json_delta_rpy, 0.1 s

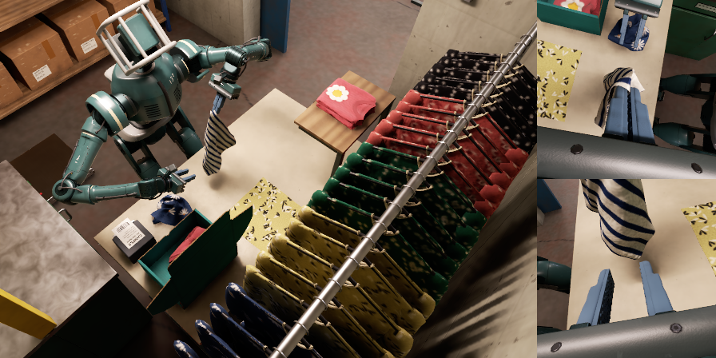R 389 -128 167, -1 85 -53, 100 1 0, 30. L 391 49 405, 1 -56 -83, -100 -2 0, 2. Base. Camera 1176 -590 1501, -34 42 -84, 75 66 3

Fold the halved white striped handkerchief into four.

{"right": {"position": {"x": -2.1, "y": 0.0, "z": 0.0}, "rotation": {"roll": 0.0, "pitch": 0.0, "yaw": -0.5}}, "left": {"position": {"x": 0.8, "y": -0.1, "z": 0.0}, "rotation": {"roll": 0.6, "pitch": 1.5, "yaw": 3.5}, "grip": 0.00}}
